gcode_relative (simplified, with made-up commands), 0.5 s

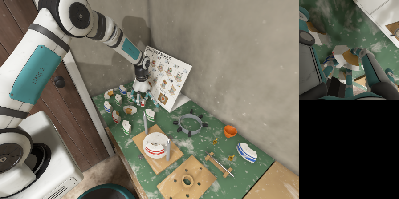R 610 157 60, -12 1 -99, -42 -91 4, 158, tips 0 -119 127, 19 -6 150, 69 95 129, -19 27 146, -31 -10 146. Base. Camera 207 -376 645, 50 56 -66, 71 -70 -6

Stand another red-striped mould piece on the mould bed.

G91 G1 X-53.4 Y-73.4 Z100.8 A0.0 B-1.0 C-14.2 S158.1
